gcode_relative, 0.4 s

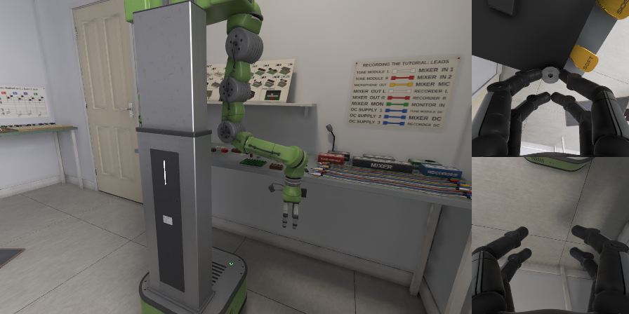R 36 -434 660, 0 0 -100, 98 22 0, 60, tips 18 -38 147, 18 38 147, -18 38 147, -18 -38 147. L 343 670 867, -3 6 -100, -95 -32 1, 20, tips 18 18 147, 18 -19 146, -18 -6 143, -18 9 143. Base. Camera -763 -577 1107, 87 42 -24, 44 -90 2

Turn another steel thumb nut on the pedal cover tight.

T2 G91 G1 X14.7 Y-2.3 Z0.2 A-0.4 B-0.3 C-50.2 S6.0
T2 M100 (thumb) 0.2 4.1 1.0
T2 M100 (index) 0.0 -5.6 1.4
T2 M100 (middle) 0.0 -4.6 1.4
T2 M100 (ring) 0.0 4.1 1.4
